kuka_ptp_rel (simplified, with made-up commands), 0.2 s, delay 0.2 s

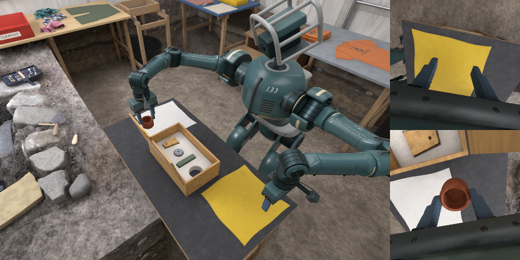R joints 102 42 -91 76 97 -99 -54, 546 -270 152, 0 0 -100, 100 -2 0, 52. L joints 127 67 -117 107 -76 92 -56, 420 344 149, 2 0 -100, 100 -5 2, 62. Torso joints 267. Base. Camera 837 462 837, -43 -56 -71, -79 62 0

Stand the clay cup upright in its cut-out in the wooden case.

R: PTP_REL {A1 0.42, A2 -4.47, A3 -0.09, A4 1.34, A5 1.25, A6 0.72, A7 5.82}
R: GRIP(45.4)
L: PTP_REL {A1 0.02, A2 -0.04, A3 0.01, A4 -0.05, A5 0.03, A6 0.03, A7 -0.01}
